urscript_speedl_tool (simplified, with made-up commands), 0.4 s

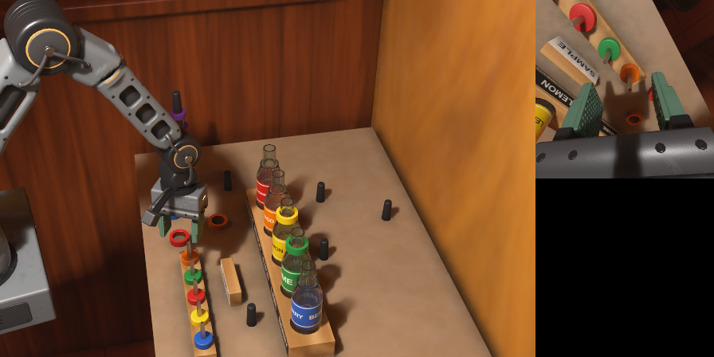R -170 1038 1127, -2 100 -9, -96 0 27, 56. Base. Camera 1178, 0 63 78, 100 0 0

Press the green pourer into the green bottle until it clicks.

speedl(in_tool([-0.060, 0.002, 0.069, 0.02, 0.02, -0.23]), a=5)
rq_move(104)
set_base([0.000, 0.000, 0.000])
